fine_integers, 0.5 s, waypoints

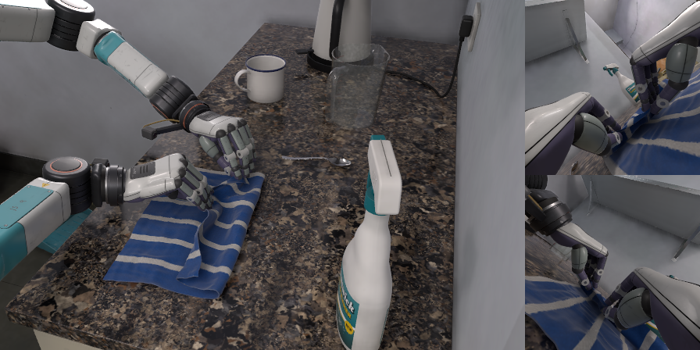R 577 167 30, 67 27 -69, 64 26 72, 0, tips 15 43 123, 21 55 121, 3 49 124, -13 48 120, -28 50 106. L 618 237 33, 58 -40 -71, -59 40 -71, 0, tips 16 -42 123, 22 -54 121, 4 -51 123, -12 -48 120, -28 -50 106. Camera 815 -492 574, -17 79 -59, 98 21 1
57662,16687,2957,14281,21089,9021,0,1547,4306,12276,2127,5509,12115,316,4892,12376,-1269,4801,11973,-2790,4976,10589,61822,23689,3274,-12241,23115,-9582,0,1571,-4159,12282,2222,-5401,12091,414,-5071,12331,-1244,-4800,11990,-2809,-5016,10604

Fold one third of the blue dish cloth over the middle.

57936,16378,2863,14323,21075,8925,0,1727,6367,11236,2032,4444,11798,447,4182,12018,-1269,4796,11973,-2784,4972,10588,62132,23731,3270,-12231,23092,-9549,11,1722,-6199,11242,2075,-4333,11658,470,-4371,11970,-1245,-4796,11989,-2808,-5020,10604
